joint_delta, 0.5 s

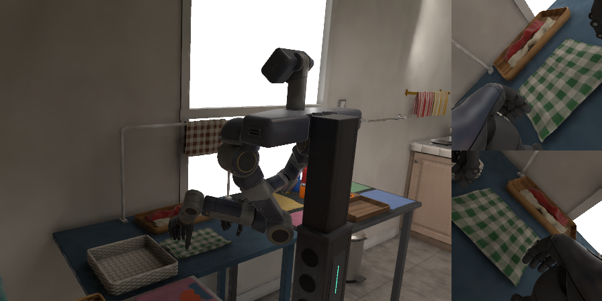R joints 24 41 -120 120 -5 -102 95, 290 -4 75, 6 0 -100, 99 9 6, 49, tips 15 15 124, 21 78 125, 4 79 125, -13 79 122, -28 82 110. L joints 72 -30 -35 127 20 -83 -65, 336 204 78, 6 -2 -100, -93 36 -7, 49, tips 14 -15 124, 21 -79 125, 4 -79 126, -13 -79 122, -28 -81 109. Torso joints 630. Base. Camera -634 997 706, 68 -70 -22, -71 -70 4

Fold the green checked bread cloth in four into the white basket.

R546619471539586678393508t501496500i500504500m500504500r500504500l500504500 L492732365411608394568508t501504500i500496500m500496500r500496500l500495500 B500500500
